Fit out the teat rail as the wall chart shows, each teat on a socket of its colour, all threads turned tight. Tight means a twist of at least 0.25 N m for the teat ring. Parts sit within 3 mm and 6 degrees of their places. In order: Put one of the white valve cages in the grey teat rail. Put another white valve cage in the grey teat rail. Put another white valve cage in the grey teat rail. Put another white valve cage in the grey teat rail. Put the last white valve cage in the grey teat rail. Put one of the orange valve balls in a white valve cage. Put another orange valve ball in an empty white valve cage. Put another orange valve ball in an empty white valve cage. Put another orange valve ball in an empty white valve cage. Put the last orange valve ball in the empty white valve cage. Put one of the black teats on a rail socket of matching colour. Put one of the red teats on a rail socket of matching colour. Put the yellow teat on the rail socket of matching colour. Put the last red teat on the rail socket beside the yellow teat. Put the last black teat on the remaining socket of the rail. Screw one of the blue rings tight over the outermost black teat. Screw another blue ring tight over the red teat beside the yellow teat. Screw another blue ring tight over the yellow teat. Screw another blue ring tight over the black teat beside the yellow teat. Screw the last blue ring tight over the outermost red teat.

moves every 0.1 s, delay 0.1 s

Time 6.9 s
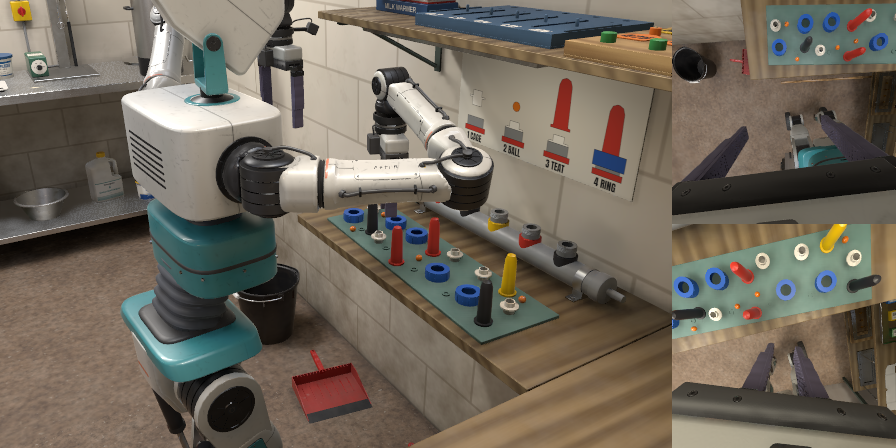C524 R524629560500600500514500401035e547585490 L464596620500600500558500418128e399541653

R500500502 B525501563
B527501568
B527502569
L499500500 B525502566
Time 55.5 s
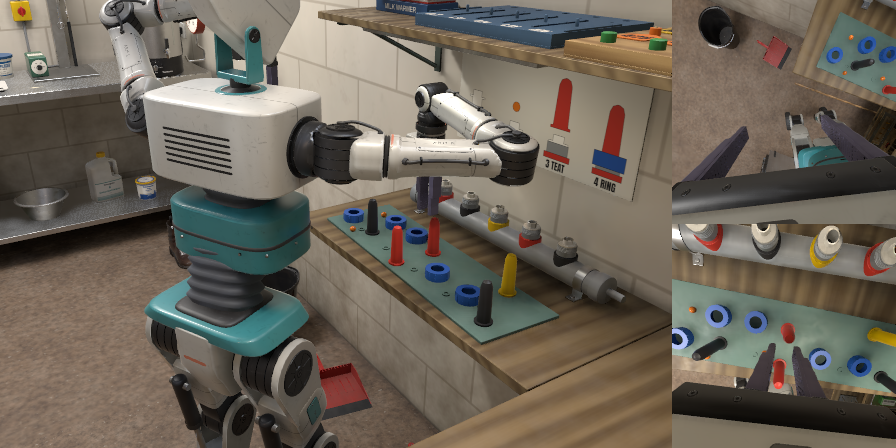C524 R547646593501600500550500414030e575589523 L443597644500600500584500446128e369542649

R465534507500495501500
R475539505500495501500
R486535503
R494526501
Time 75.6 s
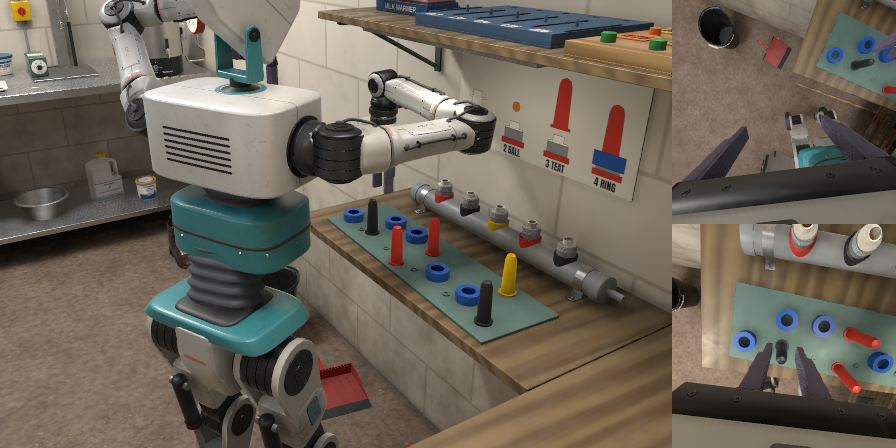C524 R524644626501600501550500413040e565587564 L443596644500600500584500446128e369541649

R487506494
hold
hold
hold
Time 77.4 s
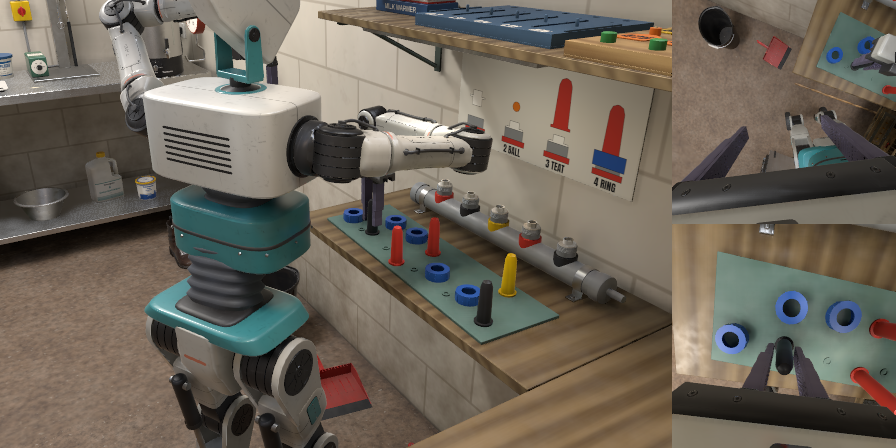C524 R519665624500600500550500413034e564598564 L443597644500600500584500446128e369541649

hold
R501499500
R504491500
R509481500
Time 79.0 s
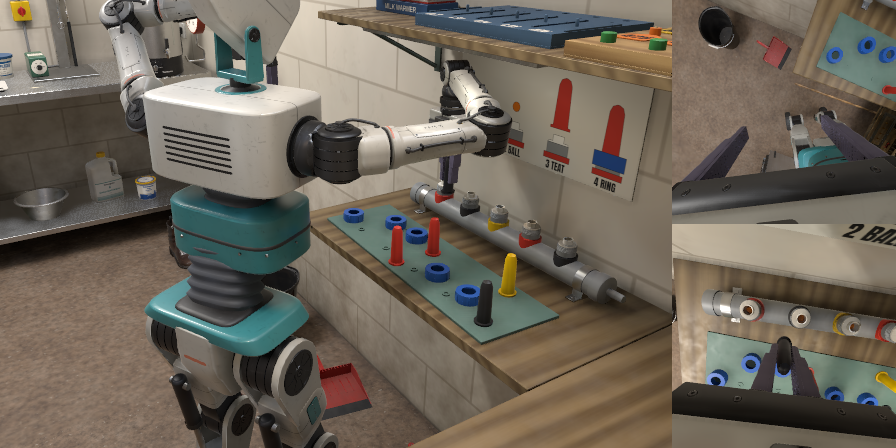C524 R567639627499600500550500413021e570585553 L443597644500600500584500446128e369541649

R532494502e498494505
R521499502
R511501501
hold
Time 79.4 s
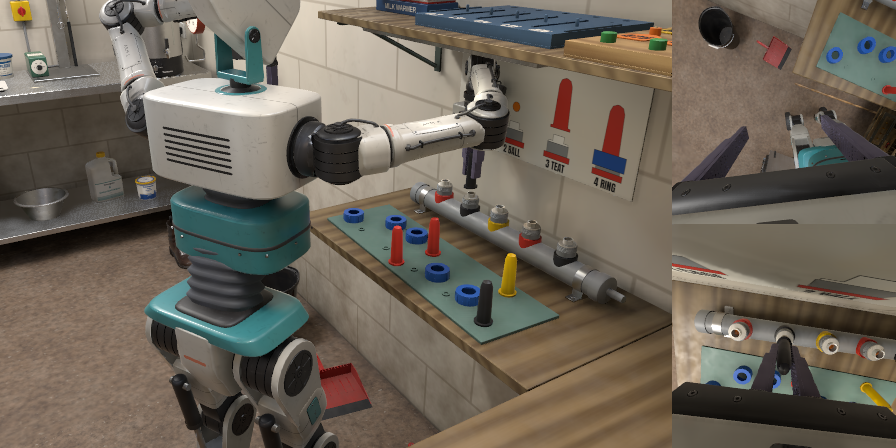C524 R582636628500600500550500413021e569582555 L443596644500600500584500446128e369541649

hold
hold
hold
R500505501
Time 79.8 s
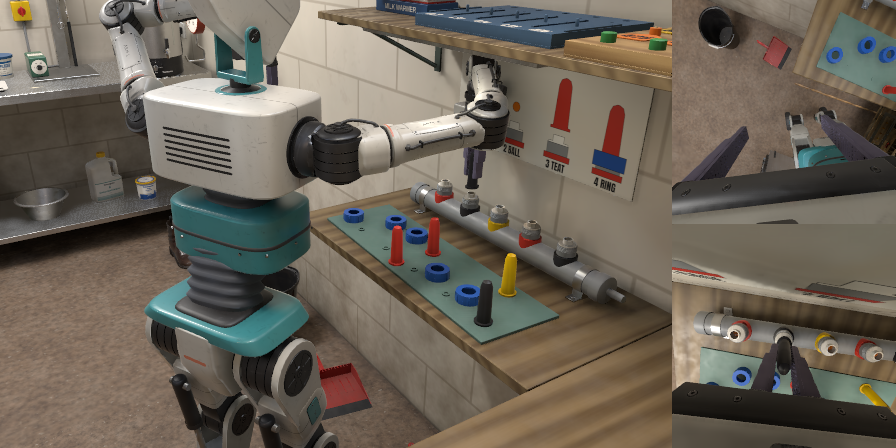C524 R583636628500600500550500413021e569582555 L443597644500600500584500446128e369542649

R499509501
R499509501
R500507500500500500504
hold
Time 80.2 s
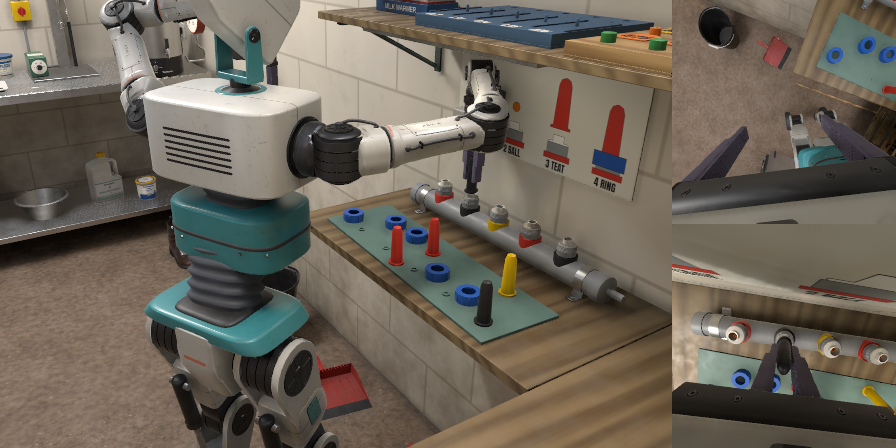C524 R582640628500600500550500413021e569584555 L443597644500600500584500446128e369542649

R500501500500502500500
R500501501500508500500
R500503501500514500500
R500504500500518500500
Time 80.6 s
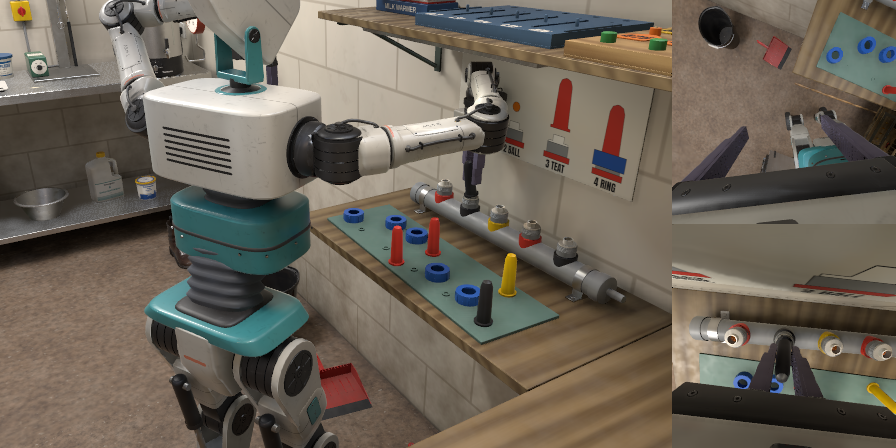C524 R582641628500600500543500409025e569584555 L443597644500600500584500446128e369542649

R500504500500519500500
R500505500500518500497
R500505500500517500509
R499504500500510500500
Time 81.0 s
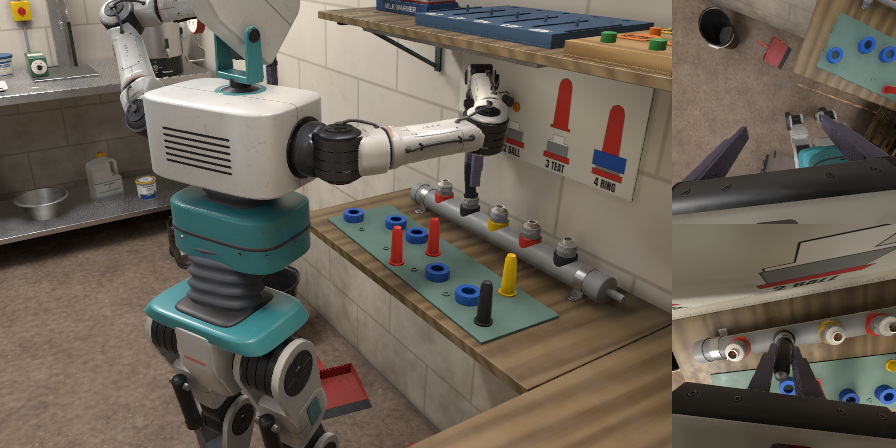C524 R583642628500600500516500401026e570585555 L443597644500600500584500446128e369542649

R499503500500503500500
hold
R499503500500500501500
hold
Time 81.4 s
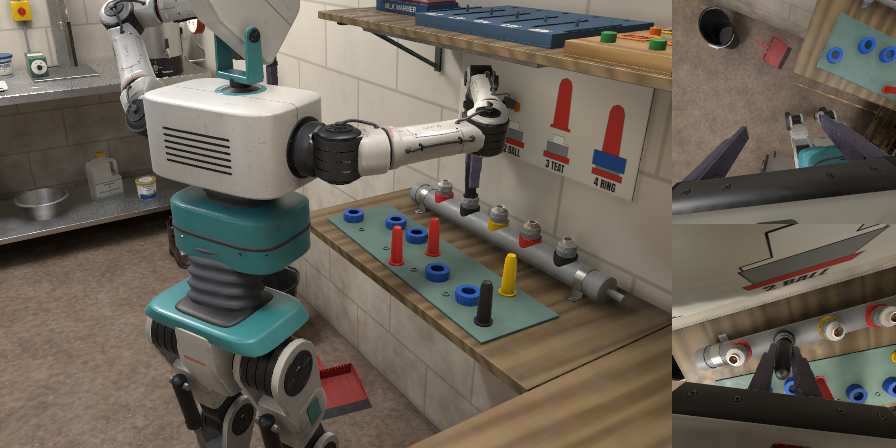C524 R583642628501600500510500400026e570586555 L443597644500600500584500446128e369542649

R500501500
hold
hold
R500501500500500500514
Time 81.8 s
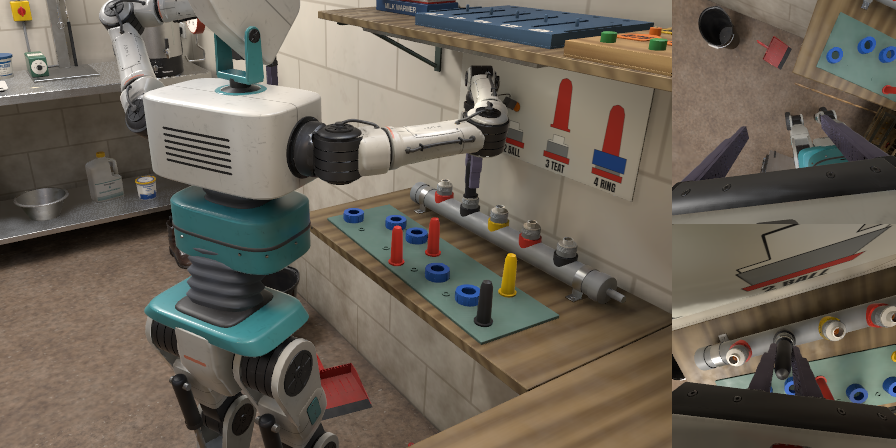C524 R583643628500600500510500400025e570586555 L443597644500600500584500446128e369542649

hold
hold
hold
hold
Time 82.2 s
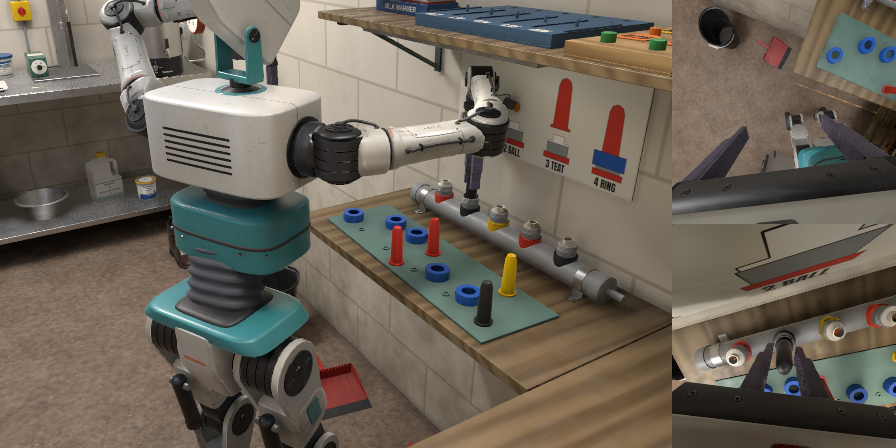C524 R583643628500600500510500400037e570586555 L443597644500600500584500446128e369542649

R500499500
R498499500
R488499498
R476498494e504499490
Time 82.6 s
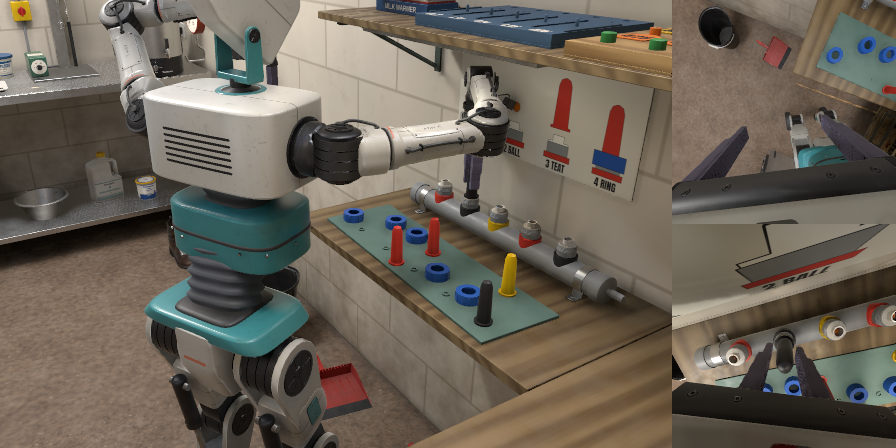C524 R582643628500600500510500400039e570586555 L443597644500600500584500446128e369542649

R464498486e506499483
R456498478e507500478
R455500471e507502475
R457500467e506501474
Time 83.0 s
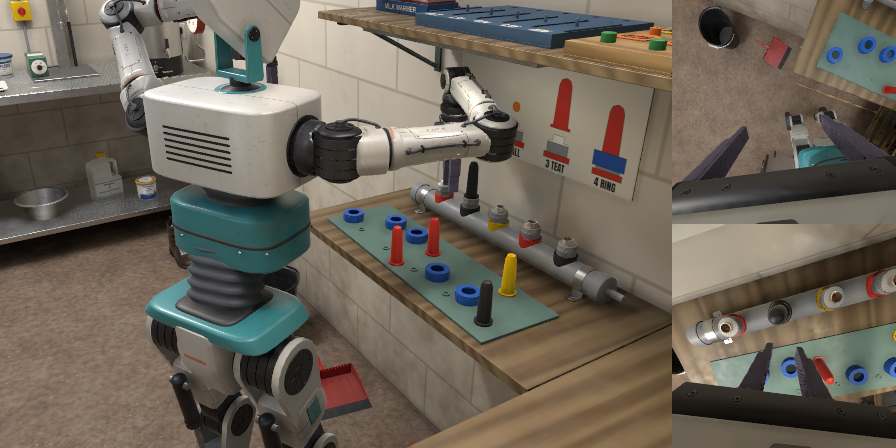C524 R565642621501600501510500400039e572586548 L443597644500600500584500446128e369541649

R459500463
R461501460
R464502458
R465503458
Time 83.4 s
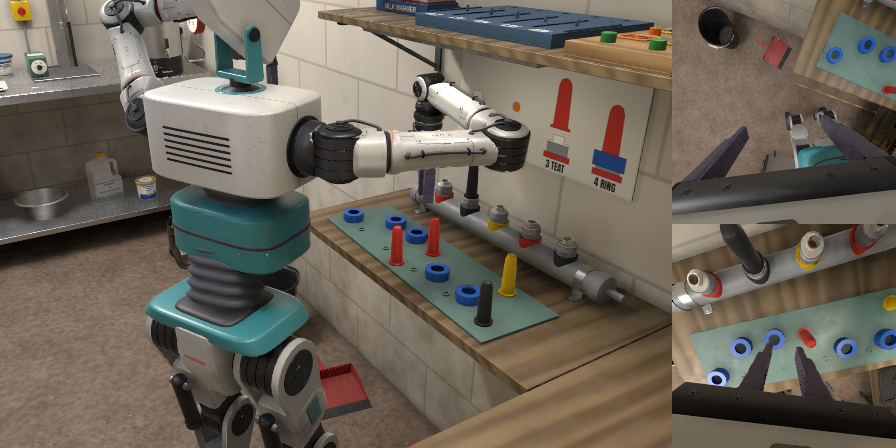C524 R548642604501600501510501400039e575587536 L443597644500600500584500446128e369541649

R465504458
R467505460
R474508469
R483509479
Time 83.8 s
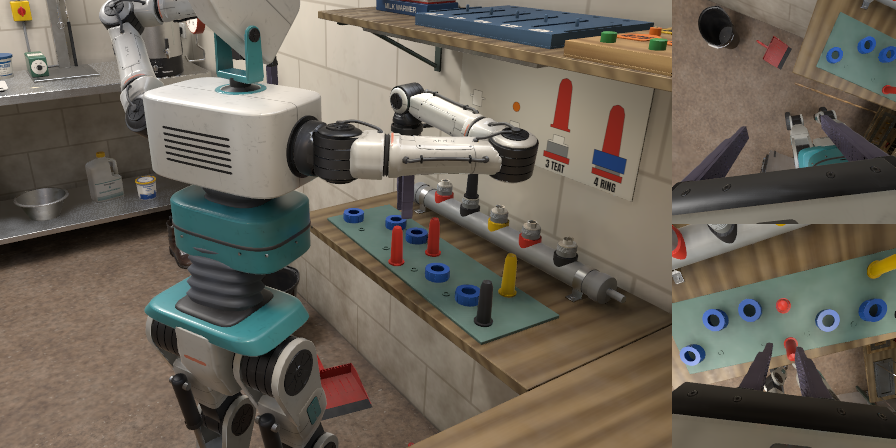C524 R534644586501600501510501400039e575588525 L443597644500600500584500446128e369541649

R491506489
hold
hold
hold
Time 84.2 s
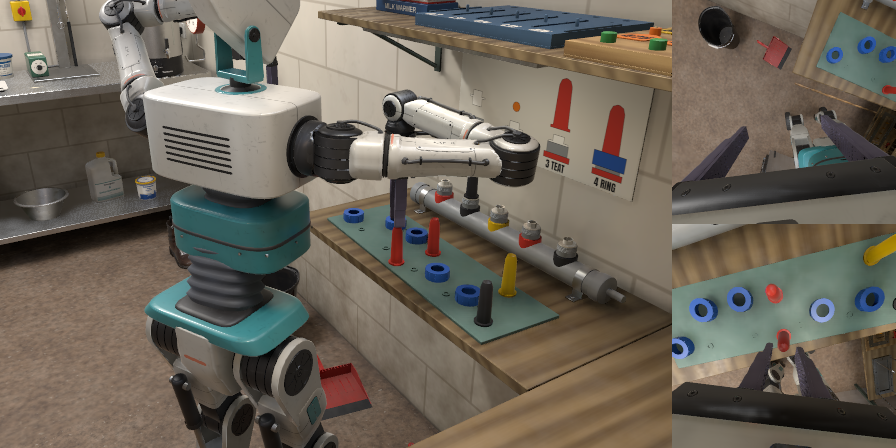C524 R531646582500600500510500400039e575589522 L443597644500600500584500446128e369541649

R500511501e500501500
R500522501e500504498
R501531501
R501536500
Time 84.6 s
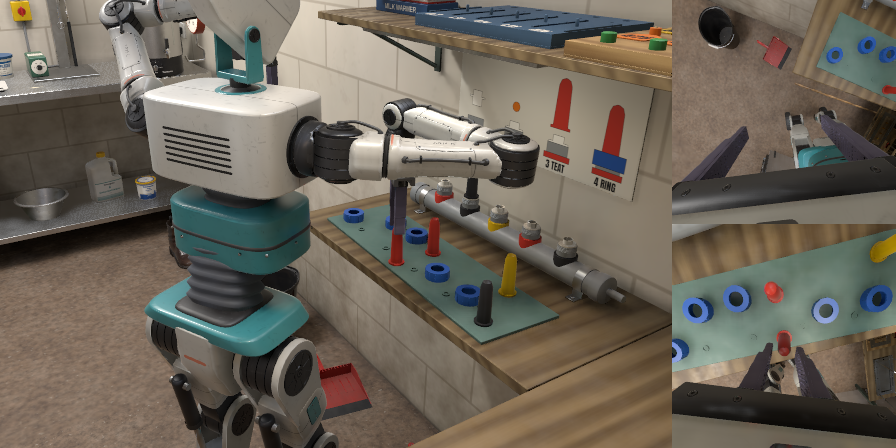C524 R531653582500600500510500400039e575589522 L443596644500600500584500446128e369541649

R500532500
R500523500
R500512500
hold
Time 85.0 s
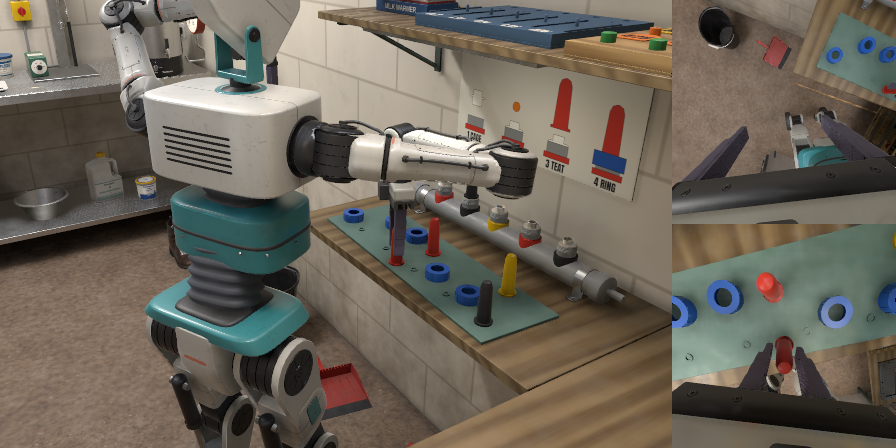C524 R531665582500600500510500400039e575595521 L443597644500600500584500446128e369541649

hold
R500500500500500500479
hold
hold
hold
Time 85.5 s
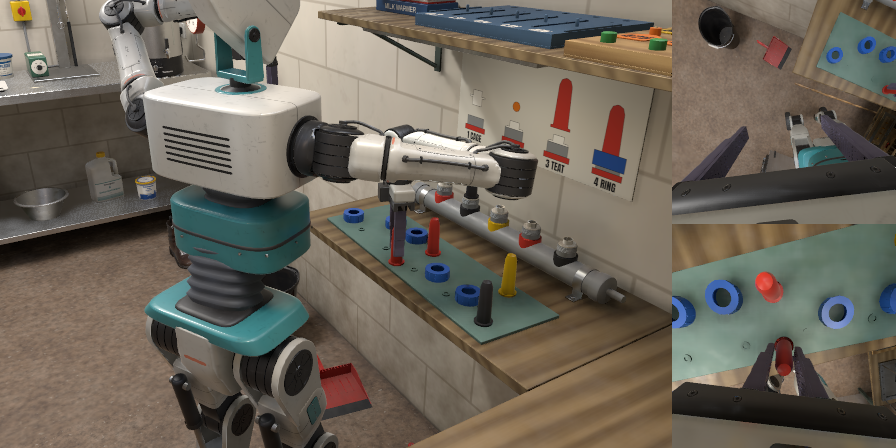C524 R531666582500600500510500400034e574595521 L443597644500600500584500446128e369541649

hold
hold
R500498502
R504493507
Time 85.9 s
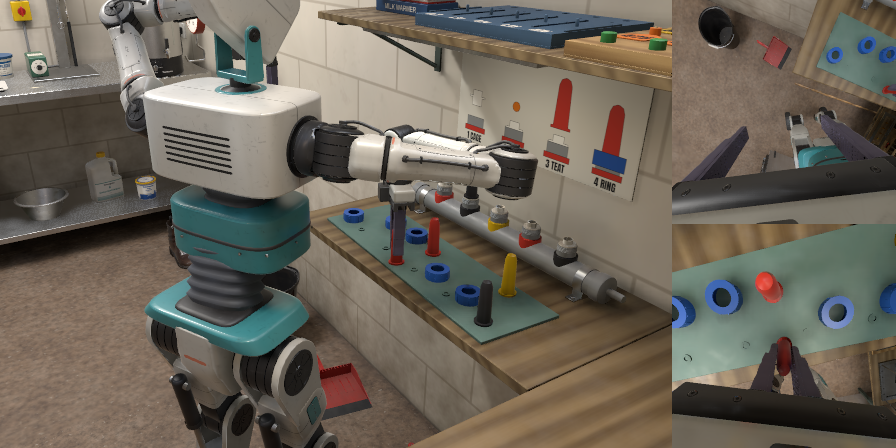C524 R531665582500600500510500400022e574595521 L443597644500600500584500446128e369541649

R509487514
R514482524
R519481533
R522481538
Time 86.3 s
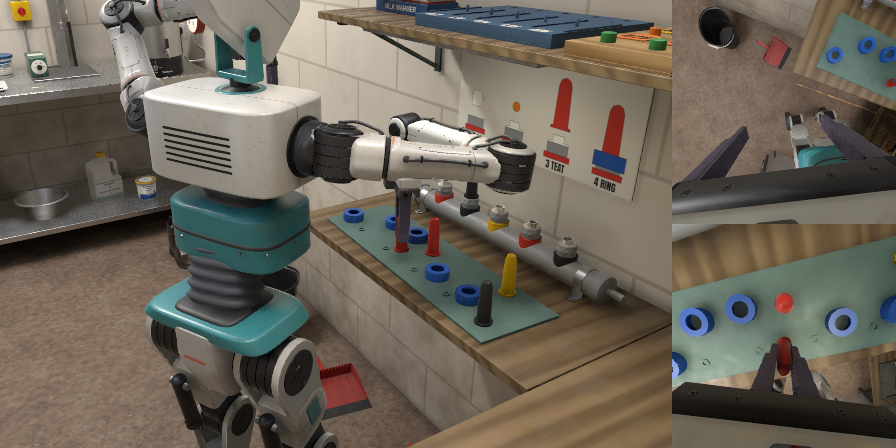C524 R536659590500600500510500400021e575594525 L443597644500600500584500446128e369541649

R523481539e499490529
R524481540
R524482540
R524484540
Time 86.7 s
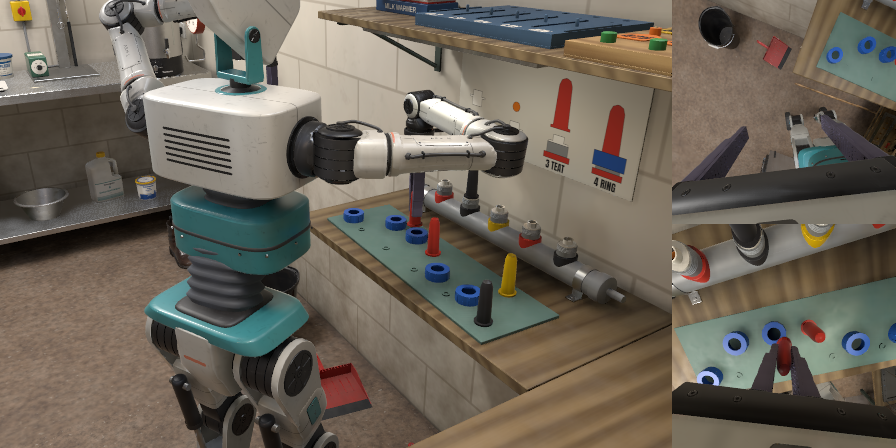C524 R545651608500600499510499400021e574590537 L443597644500600500584500446128e369542649

R524484540
R524484540
R524484541
R524484541
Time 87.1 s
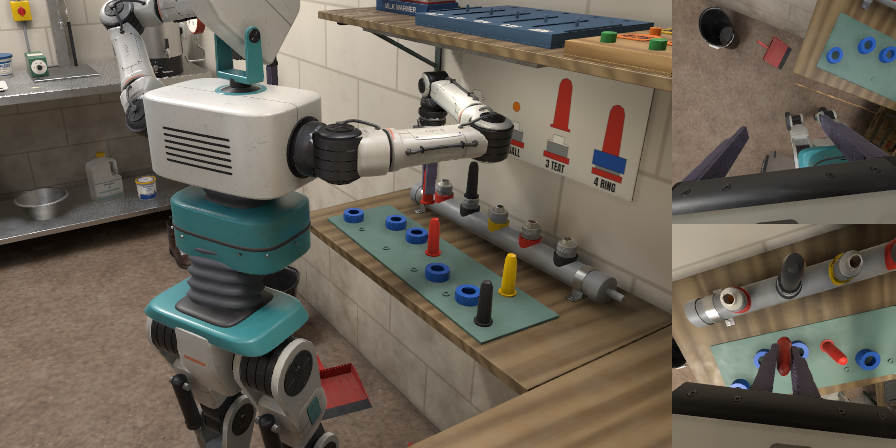C524 R556644626499600499510499400021e571588551 L443597644500600500584500446128e369541649

R524485540
R524486539e480487538
R522489537e477486536
R518494530
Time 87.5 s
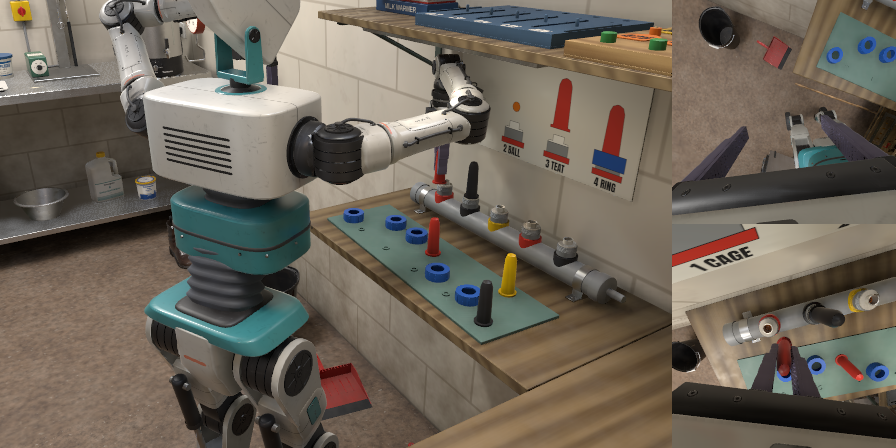C524 R565637643499600499510499400021e563583568 L443596644500600500584500446128e369541649

R513499520
R508501510
hold
hold
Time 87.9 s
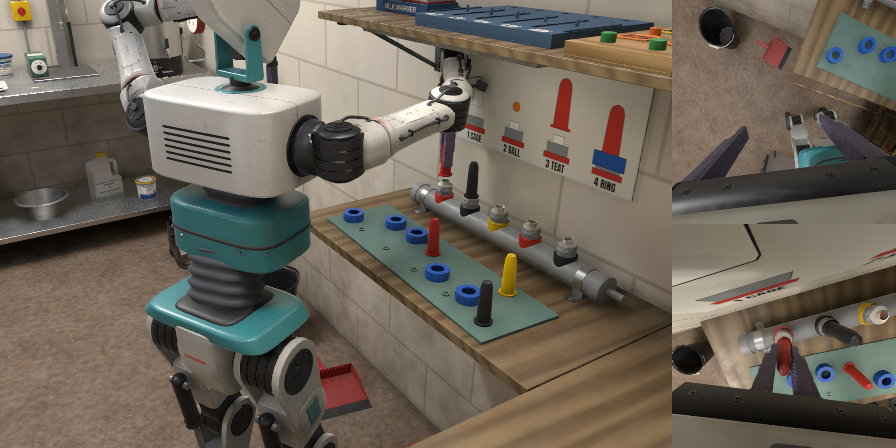C524 R570637651500600499510500400021e555580578 L443597644500600500584500446128e369541649

R500500500
R500501500
R501505501
R501508501
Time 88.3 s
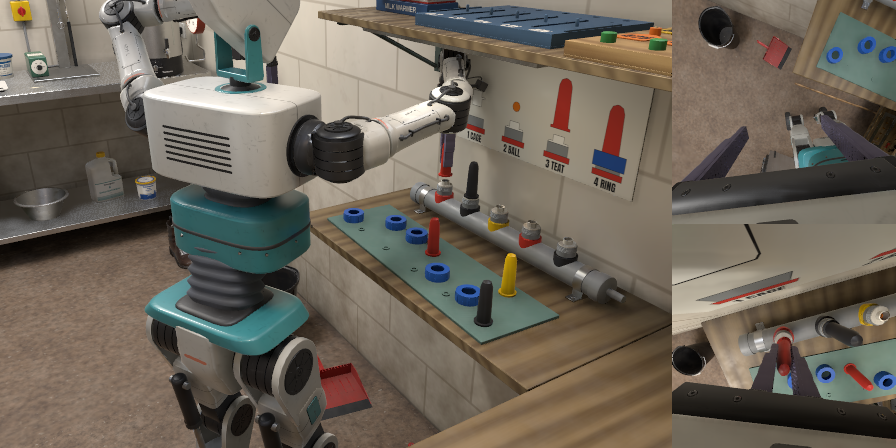C524 R570637651500600500510500400021e555580578 L443597644500600500584500446128e369541649

R500508500
R500506500500500500504
R500504500
R500502500500499500500
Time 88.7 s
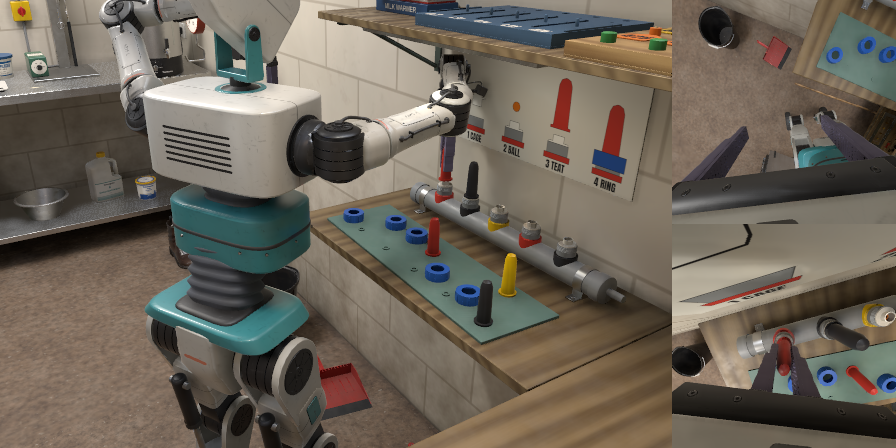C524 R570640651500600500510500400021e555582578 L443597644500600500584500446128e369541649

R500502500500492500500
R500503500500485500500
R500504500500482500500
R500504500500482500500
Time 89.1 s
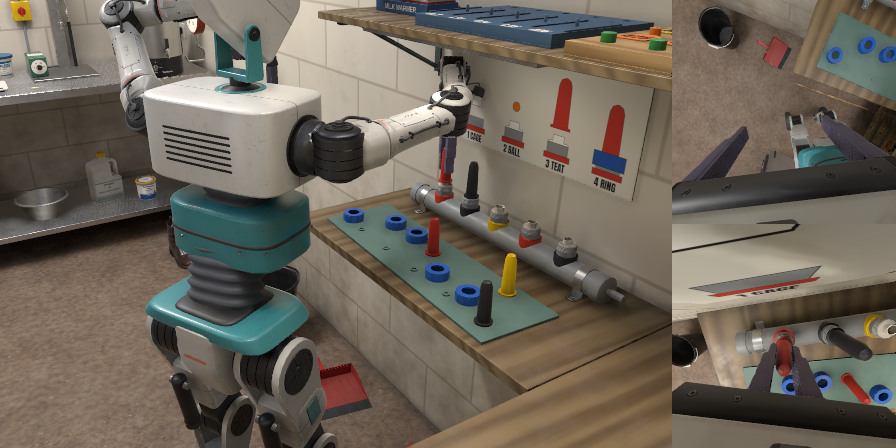C524 R570641651500600500525500403025e555583578 L443597644500600500584500446128e369541649

R500504501500482500500
R500503501500483500500
R500502500500489500497
R500500500500497500509
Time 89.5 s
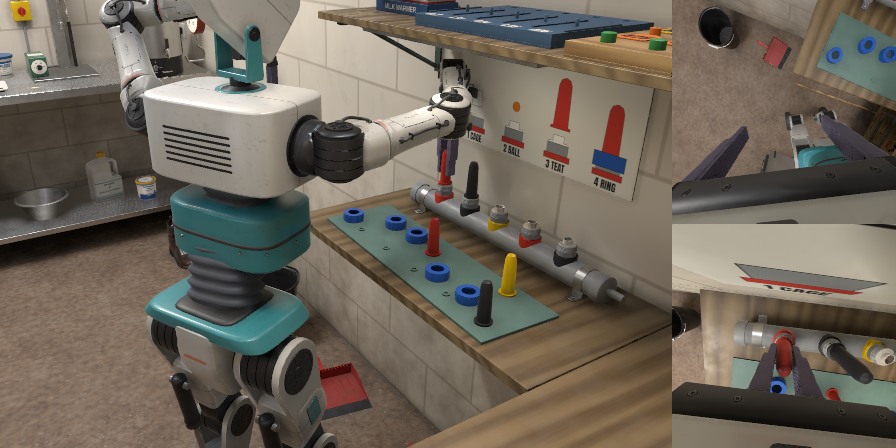C524 R570643651500600500549500413025e555584578 L443597644500600500584500446128e369541649

R500500500500500500500
hold
hold
hold
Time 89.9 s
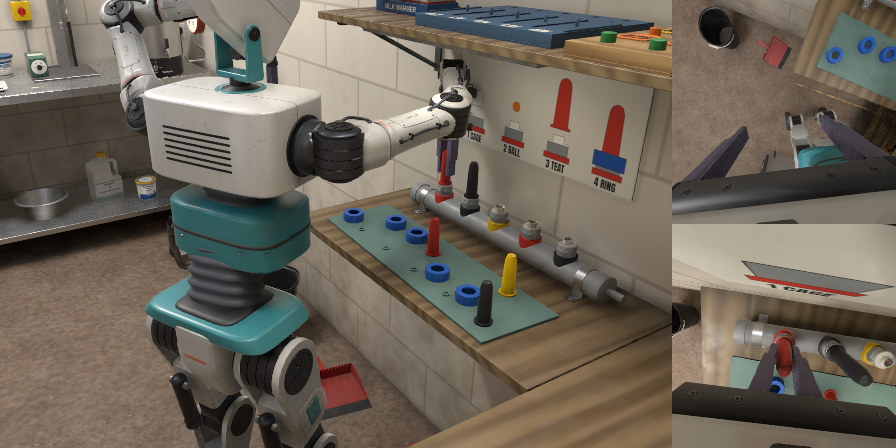C524 R570643651500600500550500413025e555584578 L443597644500600500584500446128e369541649

hold
R500500500500500500515
hold
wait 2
R495499496
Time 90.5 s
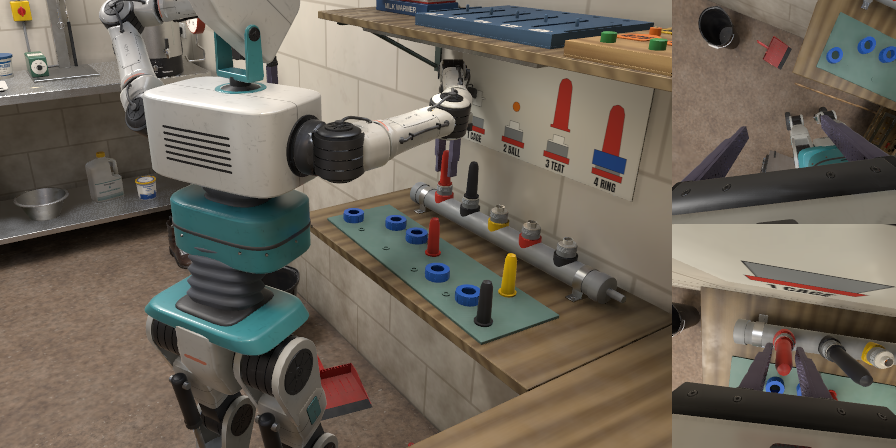C524 R570643651500600500550500413040e555584578 L443597644500600500584500446128e369541649

R486498490
R479498479e519500474
R476497466e524500465
R483498456e525503458
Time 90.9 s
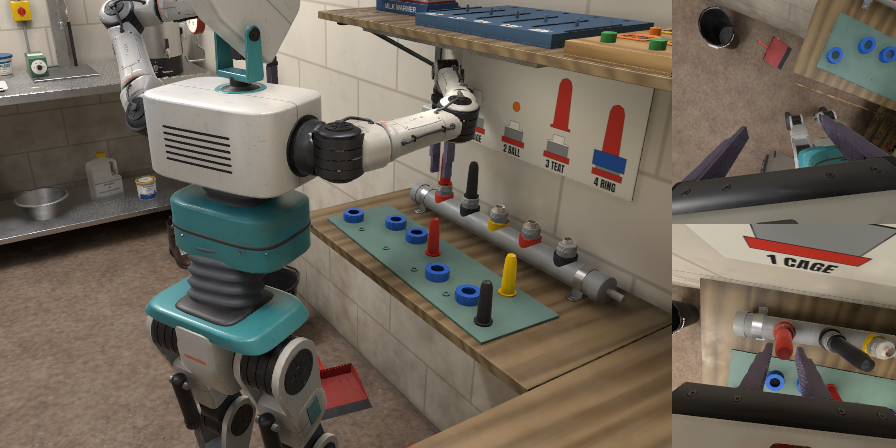C524 R565642646501600500550500413040e560584572 L443597644500600500584500446128e369541649

R494498451e523504453
R504500448e520503451
R511502448e516504451
R515501449e512502451
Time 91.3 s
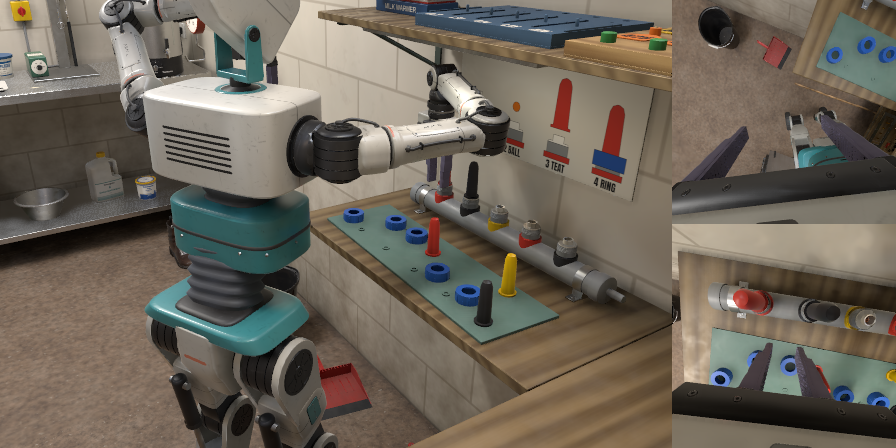C524 R561642626501600501550500413040e571585552 L443597644500600500584500446128e369541649

R516500449
R515501449
R515501449
R515501449
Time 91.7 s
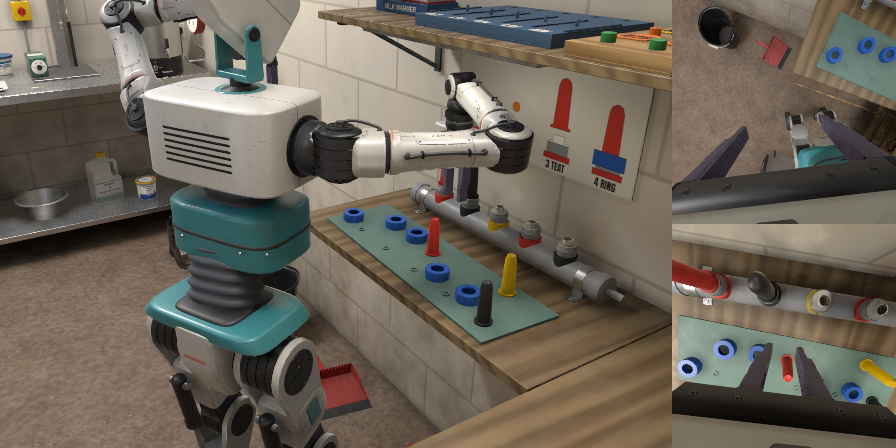C524 R568642604500600501550500413040e575586529 L443597644500600500584500446128e369541649

R515501450
R515501450
R515501450
R515501450
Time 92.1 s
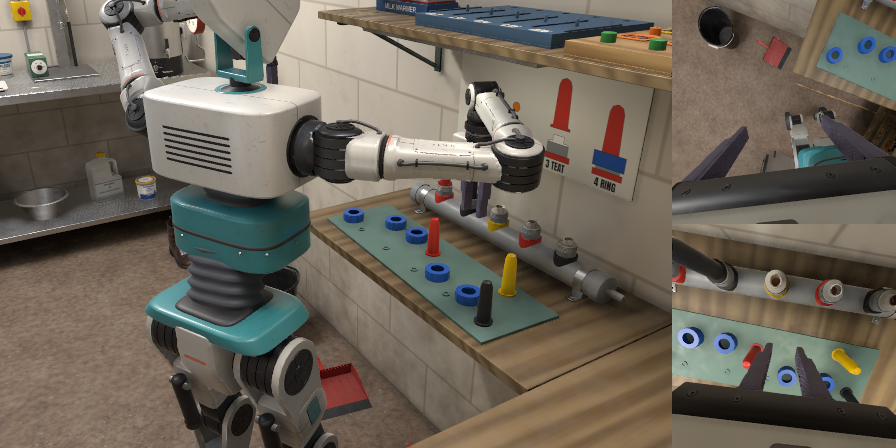C524 R576642582500600501550500413040e573587507 L443597644500600500584500446128e369541649

R515501450
R515502450
R515503452
R512506459
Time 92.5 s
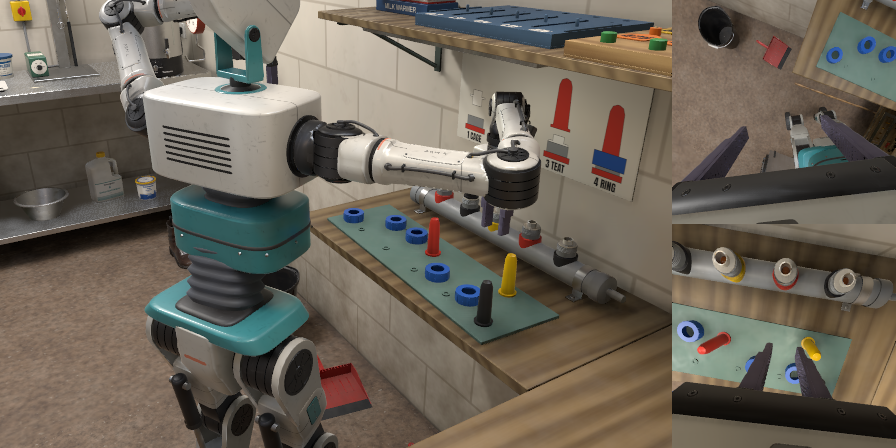C524 R583643559500600501550500413040e564585487 L443597644500600500584500446128e369541649

R508509470e486501479
R505508483
hold
hold
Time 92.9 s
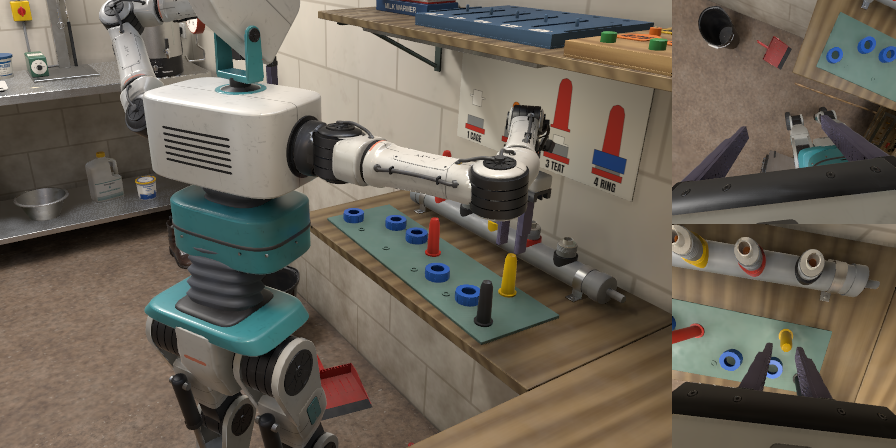C524 R587646546500600501550501413040e557585477 L443597644500600500584500446128e369541649

R500500500
hold
R500506500
R500516499
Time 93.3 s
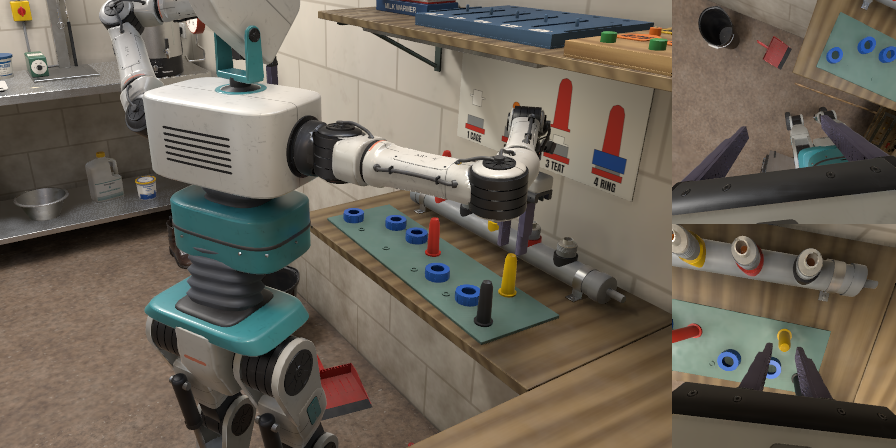C524 R587646546500600500550500413040e557585477 L443597644500600500584500446128e369541649

R501526499
R501535500
R500535500
R500528500
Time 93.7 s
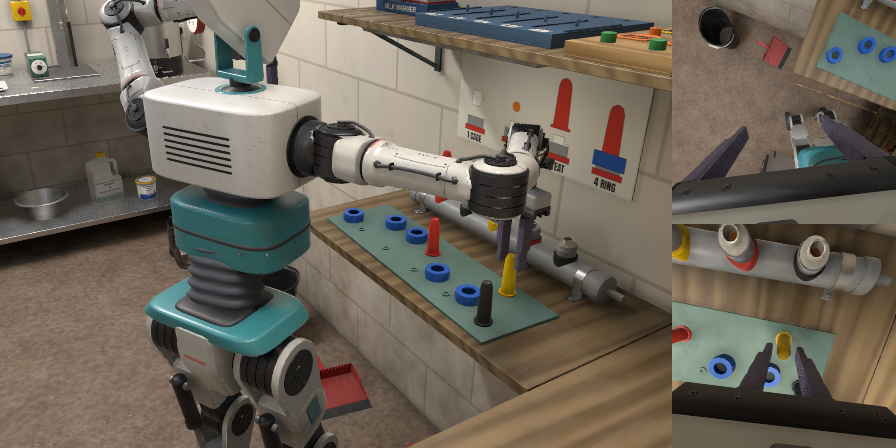C524 R587657545500600500550500413040e557585477 L443597644500600500584500446128e369541649

R500517500
R500507500
hold
hold
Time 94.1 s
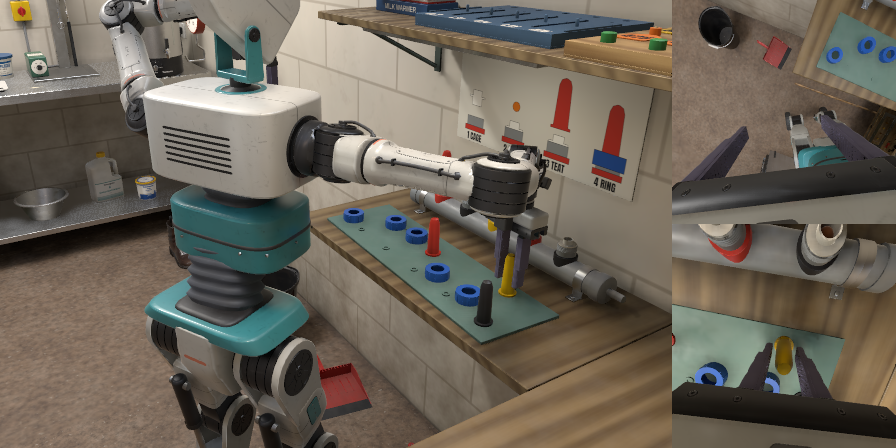C524 R587665545500600500550500413040e558584478 L443597644500600500584500446128e369541649

R500499500500500500479
hold
hold
hold
hold
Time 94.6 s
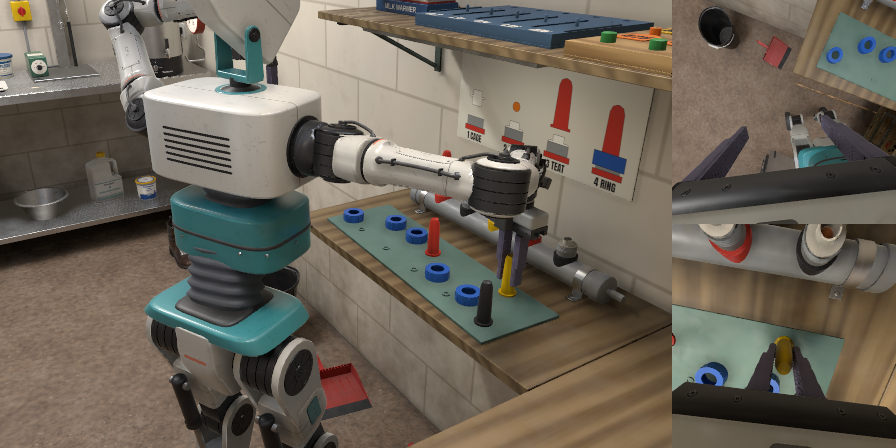C524 R587665545500600500550500413026e558584478 L443597644500600500584500446128e369541649

hold
R501496504
R502488512
R503481523
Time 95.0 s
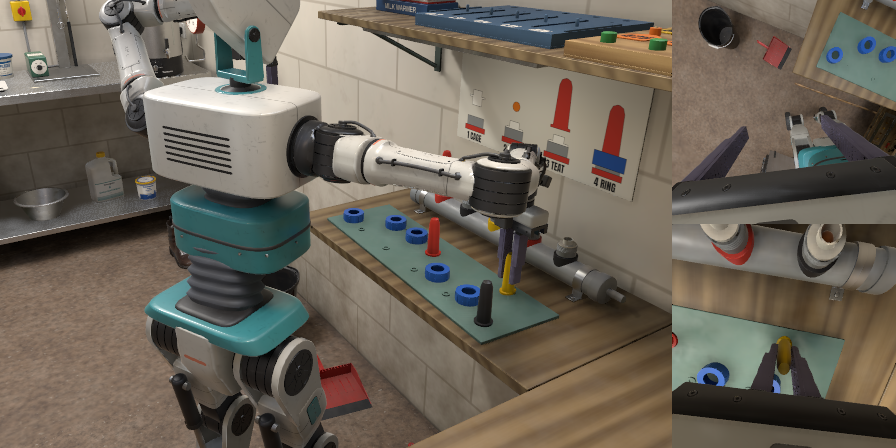C524 R587664547500600500550500413022e558585478 L443597644500600500584500446128e369541649

R505477535
R507475543
R508476547
R507477547
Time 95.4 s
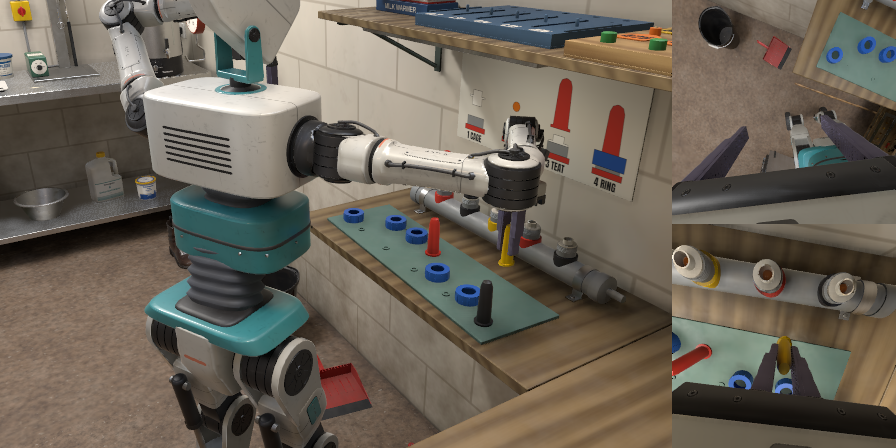C524 R590654563500600500550500413021e566586489 L443597644500600500584500446128e369541649

R507477547e518499544
R507478548e515496545
R508479548e512495547
R508480547e507494548
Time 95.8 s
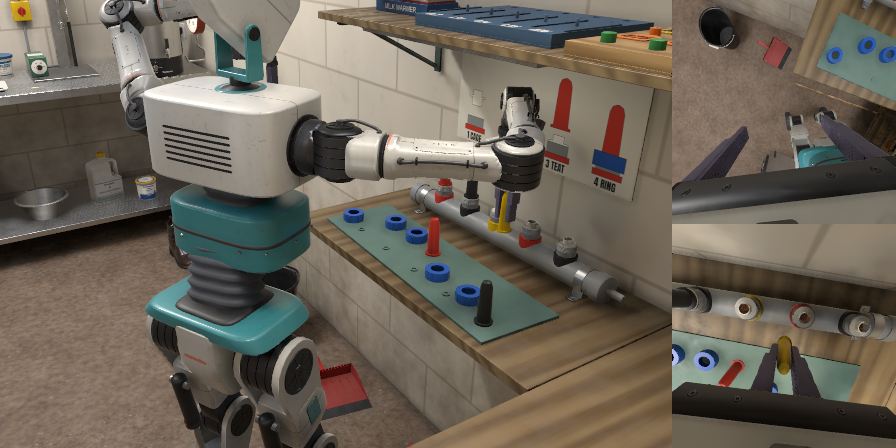C524 R592644584499600500550500413021e573586509 L443597644500600500584500446128e369541649

R507481546e504492548
R506486540
R505492529
R503497518
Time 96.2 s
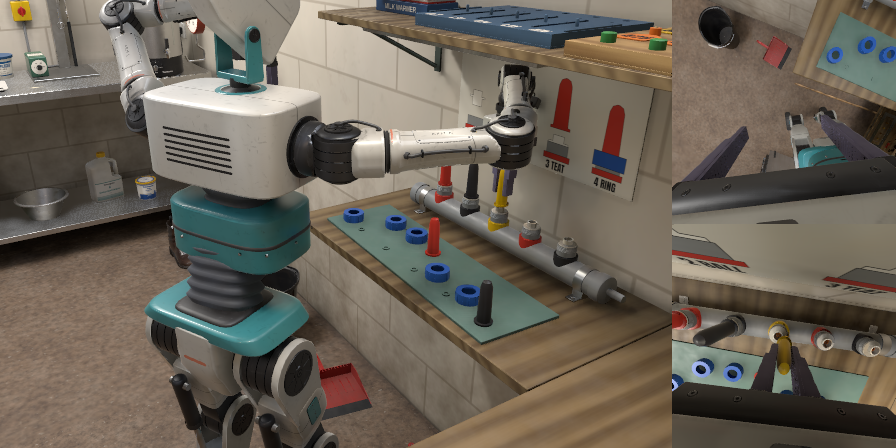C524 R595637602499600499550500413021e575583530 L443597644500600500584500446128e369541649

hold
hold
hold
hold
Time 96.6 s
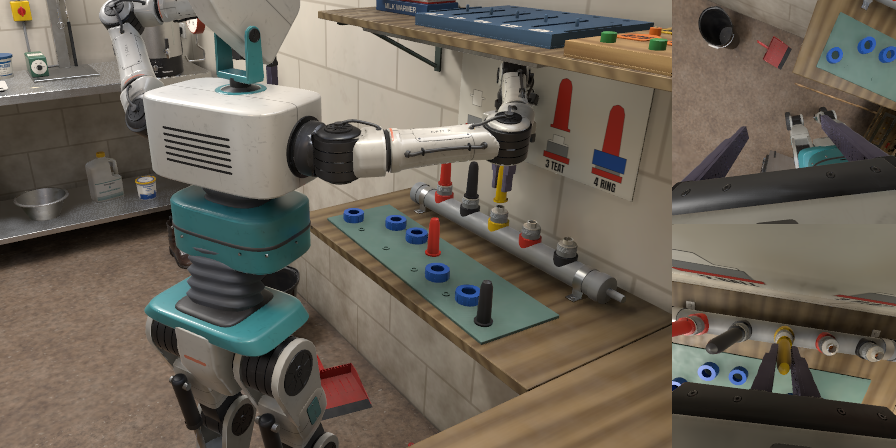C524 R595636605500600500550500413021e575583535 L443597644500600500584500446128e369541649

hold
R501505500
R501509500
R501509500
R500507500500500500503
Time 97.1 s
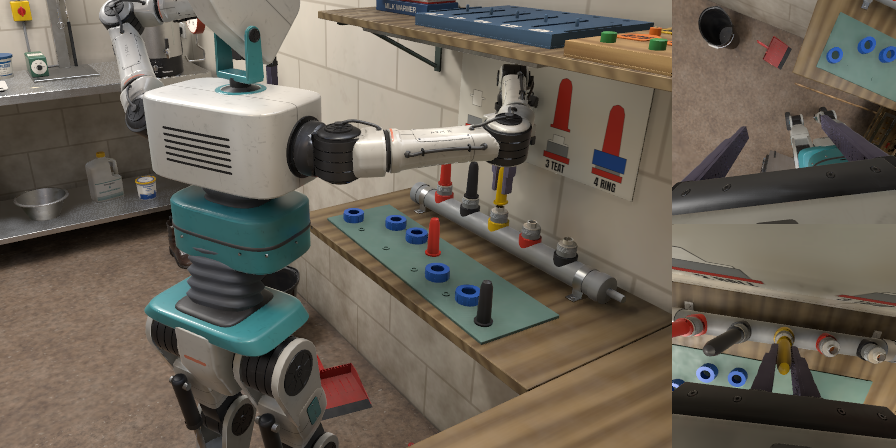C524 R595638605500600500550500413021e575584534 L443597644500600500584500446128e369541649

hold
R500501500500501500500
R500502500500508500500
R500504501500515500500
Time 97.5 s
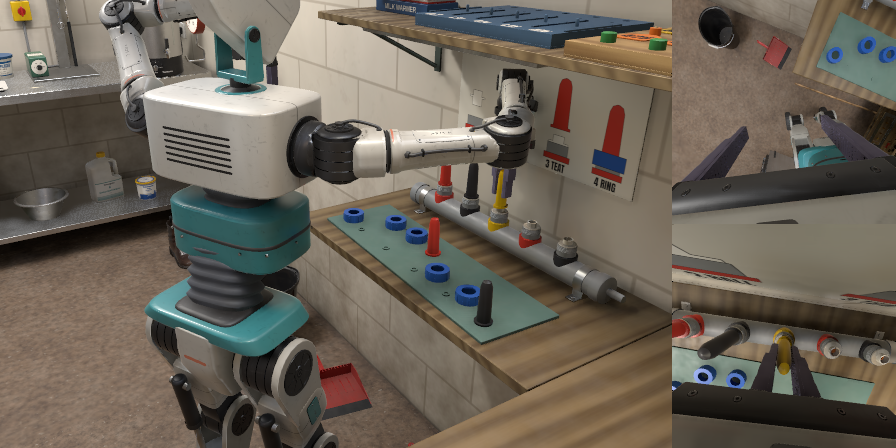C524 R596640605500600500549500413024e575584534 L443597644500600500584500446128e369541649

R500504501500518500500
R500504500500518500500
R500504499500518500500
R500504500500517500500
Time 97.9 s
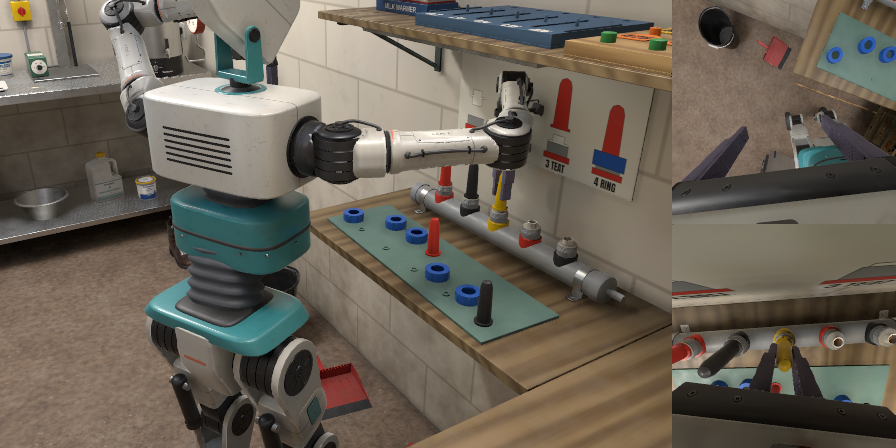C524 R596642606500600500526500403025e575585534 L443597644500600500584500446128e369541649

R500502500500511500500
hold
hold
R500500500500499500515
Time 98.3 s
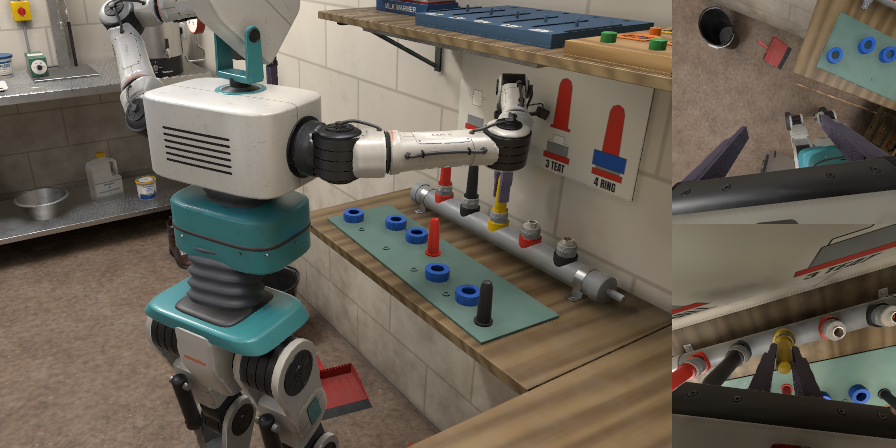C524 R596643605500600500509500400025e575586534 L443597644500600500584500446128e369541649

hold
hold
hold
R498500500
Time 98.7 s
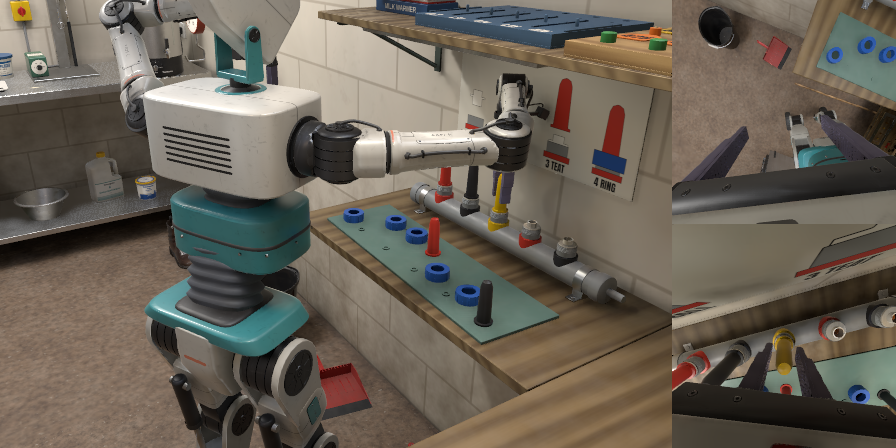C524 R596643605500600500510500401040e575586534 L443597644500600500584500446128e369541649

R489499498
R477498496
R464497493e501498485
R455498490e500498482
